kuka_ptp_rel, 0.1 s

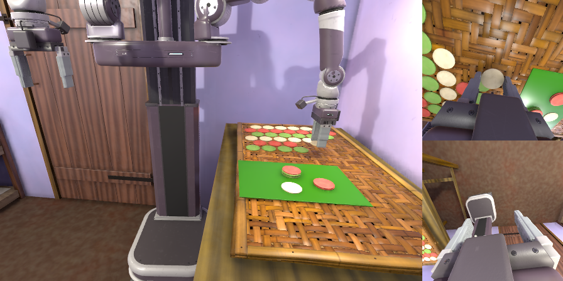R joints 7 15 24 122 0 19 -7, 347 -223 302, 0 0 -100, 0 -100 0, 94. L joints 74 68 11 90 2 11 11, 172 568 86, 0 -1 -100, 100 -7 0, 51. Torso joints 840. Base. Camera 924 198 377, -93 -1 -37, -2 100 1

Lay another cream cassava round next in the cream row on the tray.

L: PTP_REL {A1 3.05, A2 1.14, A3 -0.76, A4 -2.23, A5 0.02, A6 1.84, A7 -3.08}
L: GRIP(50.3)
